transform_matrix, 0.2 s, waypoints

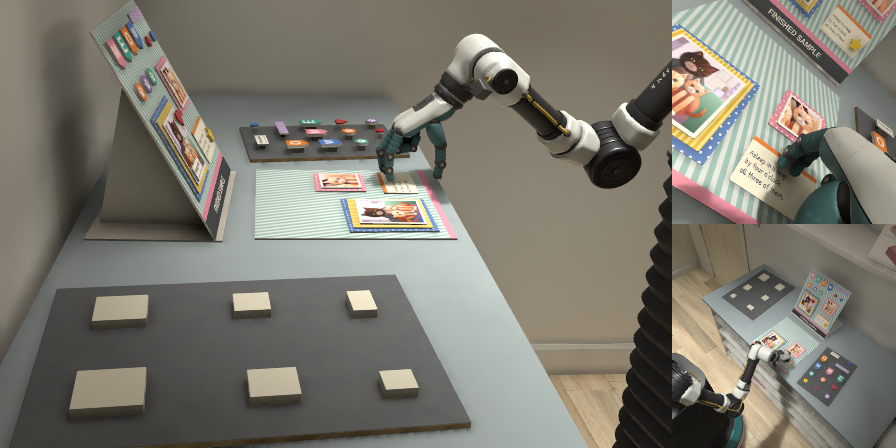R 509 -335 26, -2 0 -100, 98 -18 -2, 68, tips 15 5 124, 24 88 126, 6 89 125, -10 41 65, -22 40 59. Base. Camera 1007 960 506, -25 -89 -39, -97 25 4
matrix: 0.175 0.984 -0.020 0.509 0.984 -0.175 0.003 -0.335 -0.001 -0.020 -1.000 0.026; gripper: 0.068; thumb: 0.015 0.005 0.124; index: 0.024 0.088 0.126; middle: 0.006 0.089 0.125; ring: -0.010 0.041 0.065; little: -0.022 0.040 0.059
base: 0.000 0.000 0.000

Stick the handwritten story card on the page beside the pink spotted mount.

matrix: 0.175 0.984 -0.028 0.505 0.985 -0.174 0.005 -0.333 0.000 -0.028 -1.000 0.019; gripper: 0.069; thumb: 0.015 0.006 0.124; index: 0.024 0.089 0.126; middle: 0.006 0.088 0.125; little: -0.022 0.039 0.059
